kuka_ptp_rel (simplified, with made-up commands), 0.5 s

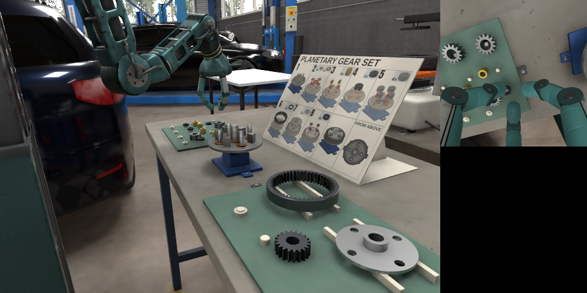R joints -19 6 114 8 -81 168, 436 135 123, 0 -1 -100, -85 -53 1, 21, tips 0 -20 151, 17 10 151, -16 9 150. Torso joints 843. Base. Camera -18 -715 318, 45 83 -32, 87 -49 -5

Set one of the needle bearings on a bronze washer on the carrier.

PTP_REL {A1 -5.88, A2 4.21, A3 -17.22, A4 3.74, A5 11.89, A6 -7.19}
GRIP(27.7)
SET_thumb({thumb_x 0.0, thumb_y -2.9, thumb_z 2.0})
SET_index({index_x 2.5, index_y 1.3, index_z 1.5})
SET_middle({middle_x -4.2, middle_y 2.4, middle_z 2.3})
